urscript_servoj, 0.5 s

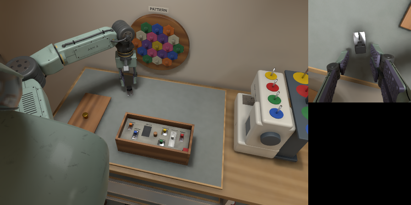R joints -47 97 88 92 -97 -92 -63, 775 11 72, 0 0 -100, -31 95 0, 40. Torso joints 598. Base. Camera 70 -277 788, 64 15 -76, 23 -97 0
servoj([-0.8235, 1.6986, 1.5367, 1.5974, -1.7009, -1.6041, -1.0960])
rq_move(170)
set_torso([0.598])
set_base([0.000, 0.000, 0.0000])

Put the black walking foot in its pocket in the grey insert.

servoj([-0.8189, 1.6962, 1.5376, 1.5828, -1.6974, -1.6048, -1.1059])
